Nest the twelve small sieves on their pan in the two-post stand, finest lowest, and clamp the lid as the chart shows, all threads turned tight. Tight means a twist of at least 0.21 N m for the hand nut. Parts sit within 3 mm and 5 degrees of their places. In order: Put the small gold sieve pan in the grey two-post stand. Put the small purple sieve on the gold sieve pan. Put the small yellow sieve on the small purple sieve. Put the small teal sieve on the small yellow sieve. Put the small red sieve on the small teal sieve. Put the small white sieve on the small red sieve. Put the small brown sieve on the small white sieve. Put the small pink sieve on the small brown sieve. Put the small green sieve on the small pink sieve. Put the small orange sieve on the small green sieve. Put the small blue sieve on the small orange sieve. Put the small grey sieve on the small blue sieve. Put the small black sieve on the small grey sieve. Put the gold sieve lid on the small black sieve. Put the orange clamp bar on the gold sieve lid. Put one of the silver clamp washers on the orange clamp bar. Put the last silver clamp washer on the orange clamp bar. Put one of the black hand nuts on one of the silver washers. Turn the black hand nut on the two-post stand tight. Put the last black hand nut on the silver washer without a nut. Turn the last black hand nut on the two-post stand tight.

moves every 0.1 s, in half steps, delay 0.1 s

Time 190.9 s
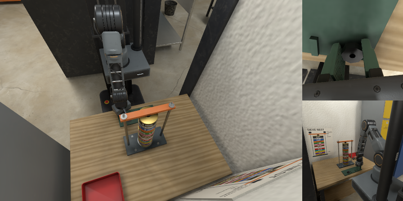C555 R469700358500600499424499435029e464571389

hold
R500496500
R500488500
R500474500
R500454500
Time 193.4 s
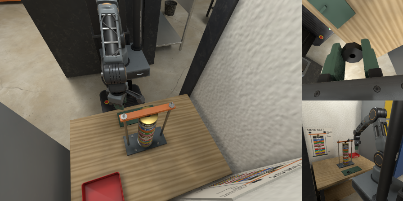C555 R474638338500600499483499401029e460554414

R510422458499462498500
R510424458499462498500
R510424458500462500500
R514432452500462500500
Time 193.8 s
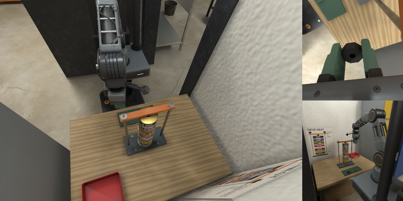C555 R476621329501600500511500401029e461555411

R517440447500462500500
R519456442499464498500
R519474442499470498500
R515498454500480500500
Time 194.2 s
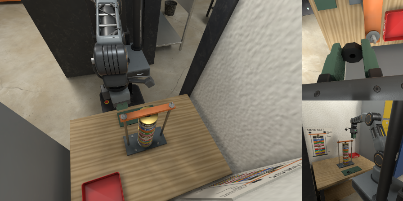C555 R479608318501600500538500407029e463561401

R510512471500488500500
R506512487500494500500
hold
hold
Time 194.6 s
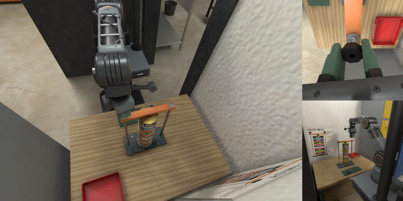C555 R481609312502600501547500412029e465567394

R499510498
R499516496499500498500
R499518498
R498514501
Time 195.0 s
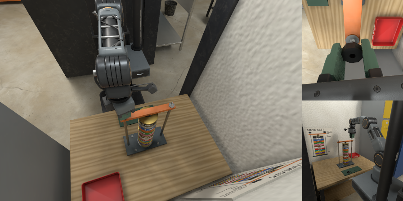C555 R481611311502600501548500412029e465567394

R500514500
R500514500
R500512500
R500510500
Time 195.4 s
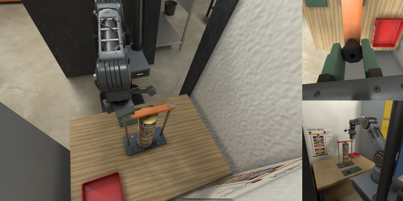C555 R481614311502600500548499412029e465567394

hold
hold
R499506498500544500500
R499506498503586501500
R499506498503606501500
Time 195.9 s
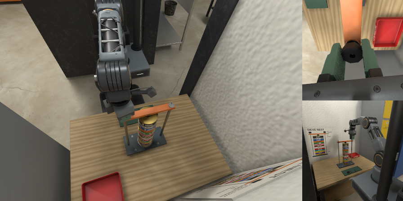C555 R481614311502600500538499407029e465566394

R499506498503610501500
R499506498504610500500
R499506498504610500500
R499506498504608500500
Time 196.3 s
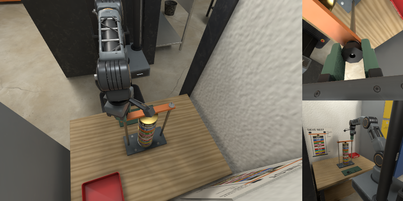C555 R481614312502600499462500407029e465566395

R499506498504608500500
R499506496506608500500
R499506496506610500500
R499506496504610500500
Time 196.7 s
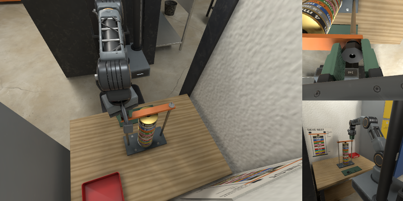C555 R481614312502600500408502460029e465566394

R499506496503610501500
R499506496503610501500
R499506496504610500500
R499506496504608500500
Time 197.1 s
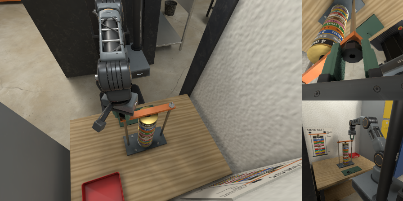C555 R481614312502600500407502537029e465566394

R499506496503608501500
R497506497503610501500
R497506497503610501500
R497506497504610500500
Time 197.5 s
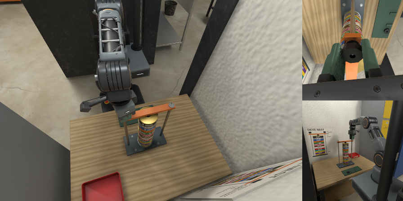C555 R481615312503600500459501591029e465566394

R497506497504610500500
R497506497505610502500
R497504499505608502500
R497504499504608500500
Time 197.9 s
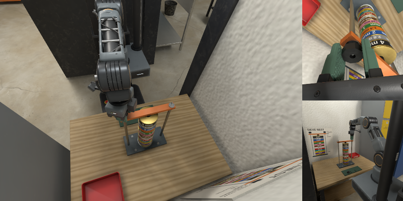C555 R481615311503600500536499593029e465566394

R497504499504602500500
R497504499504566500500
hold
R497504499502506499500
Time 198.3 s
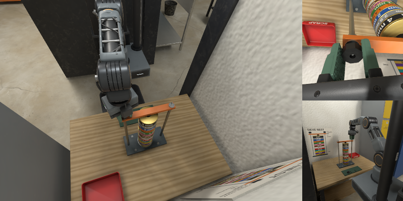C555 R481615311502600500585498552029e465566394

hold
hold
R497504499502500499514
R497504499502500499510
hold
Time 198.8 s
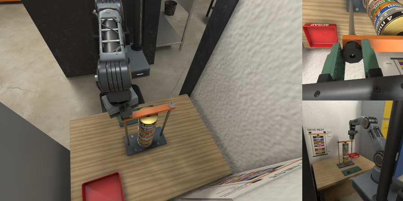C555 R481615311502600500586498550029e465566394

hold
hold
hold
R500500500500494500500
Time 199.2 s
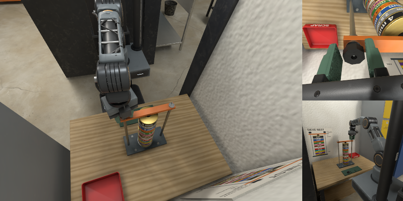C555 R481615311502600501587498550039e465567394

R500500500500456500500
R500500500497416499500
R500500500497396499500
R500500500497394499500
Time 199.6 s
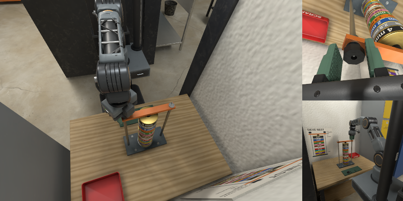C555 R481615311502600500560498580039e465567394

R500500500497392499500
R500500500497392499500
R500500500497392499500
R500500500497390499500
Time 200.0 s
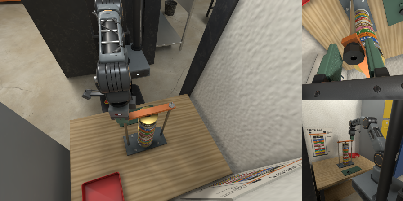C555 R481615311502600500487500599039e465566394

R500500500497392499500
R500500500497392499500
R500500500497392499500
R500500500497392499500
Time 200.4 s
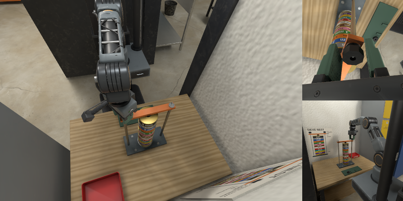C555 R481615311502600500420502560039e465566394

R500500500497392499500
R500500500497390499500
R500500500497392499500
R500500500497392499500
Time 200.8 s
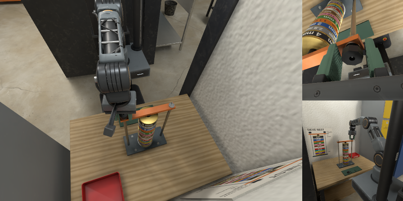C555 R481615311503600500401503486039e465566394

R500500500497392499500
R500500500498392501500
R500500500498392501500
R500500500497392499500
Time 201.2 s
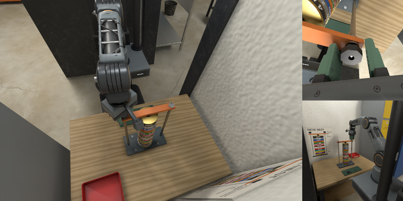C555 R481615311502600501440502420039e465567394

R500500500497392499500
R500500500497392499500
R500500500497392499500
R500500500497390499500
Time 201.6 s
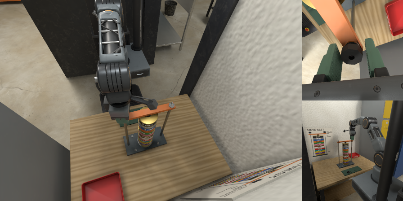C555 R481615311502600501513501401039e465567394

R500500500497392499500
R500500500497392499500
R500500500497392499500
R500500500497398499500
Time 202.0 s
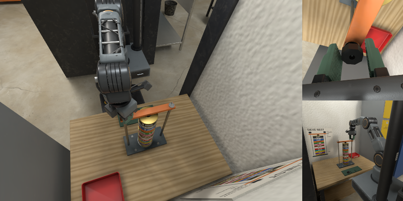C555 R481615311502600501580499440039e465567394

R500500500497436499500
R500500500499476498500
hold
R500500500500500500461
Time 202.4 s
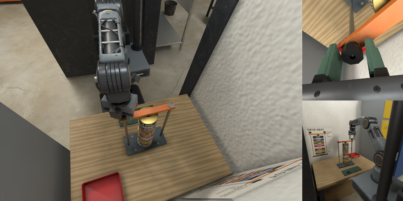C555 R481615311503600500597498474039e465566394

R500500500
hold
hold
hold
hold
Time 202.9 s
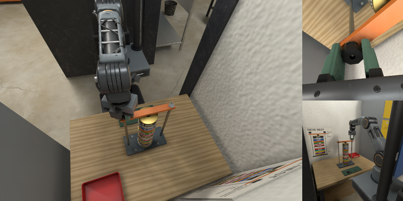C555 R481615311502600500597498474029e465566394

R498500501500508500500
R498500501503544501500
R500500500503584501500
R500500500503604501500
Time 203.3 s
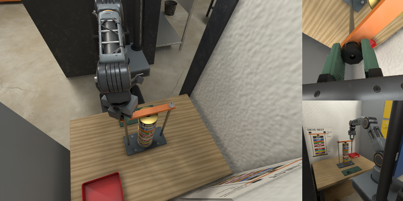C555 R481615311502600500589498455029e465566394

R500500500503606501500
R500500500504608500500
R500500500504608500500
R500500500505608502500
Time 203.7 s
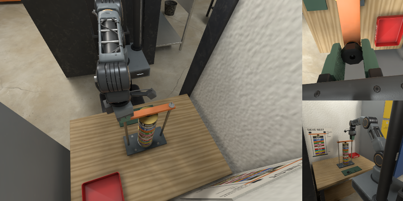C555 R481615311503600500532499405029e465566394

R501500497505608502500
R501500497504610500500
R501500497504610500500
R501500497504610500500
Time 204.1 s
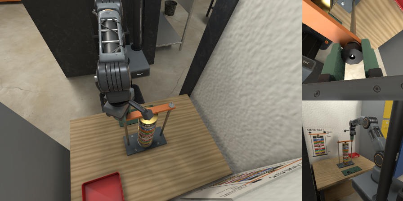C555 R481615312502600500455501411029e465566394

R500500496504608500500
R500500496504606500500
R500498496503608501500
R500500496502610499500
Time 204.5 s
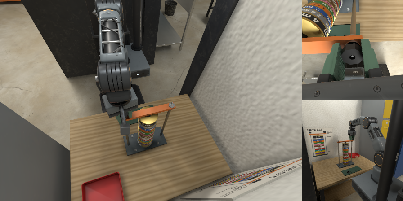C555 R481615312502600501405502468029e465566394

R500500494502608499500
R498500494503608501500
R498500494503608501500
R498500494503608501500
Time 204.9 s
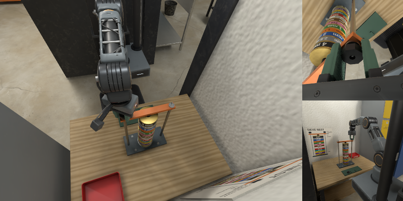C555 R481616312502600501411502545029e465566394

R498500494503608501500
R496500495503610501500
R496500495503608501500
R497500497503608503500
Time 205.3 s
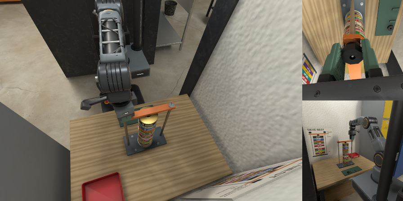C555 R482616312503600500468501595029e465566394

R497498497503610503500
R497498497504610500500
R497498497504608500500
R496498500504608500500
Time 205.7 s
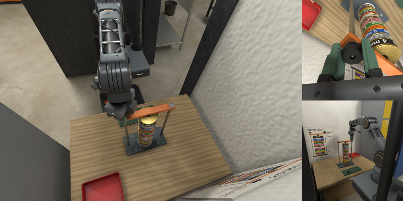C555 R482616311503600500545499589029e465566394

R496498500504602500500
R496498500503566501500
hold
R497498499502504499500
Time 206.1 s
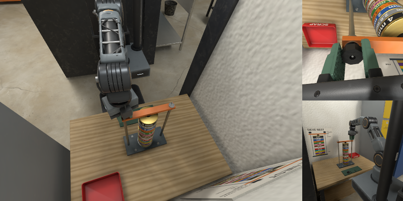C555 R481616311502600500586498550029e465566394

hold
hold
R497498499502498499515
R497498499502498499510
hold
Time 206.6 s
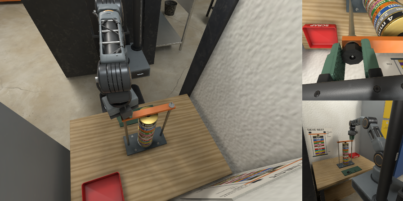C555 R481616311502600500587498550029e465566394

hold
hold
R501500502500500500500
R500500500500492500500
